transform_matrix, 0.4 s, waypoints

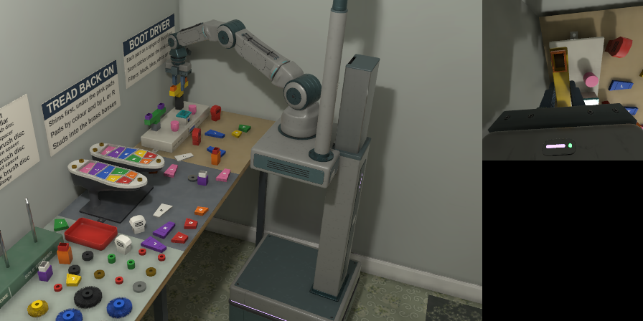R 719 -203 157, 0 1 -100, -100 -7 0, 26. Base. Camera -484 1774 1174, 35 -78 -52, -91 -42 3
matrix: 0.073 -0.997 -0.002 0.719 -0.997 -0.073 0.014 -0.203 -0.014 0.001 -1.000 0.157; gripper: 0.026
base: 0.000 0.000 0.000

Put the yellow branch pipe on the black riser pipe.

matrix: 0.073 -0.997 -0.001 0.719 -0.997 -0.073 0.014 -0.203 -0.014 0.000 -1.000 0.148; gripper: 0.000
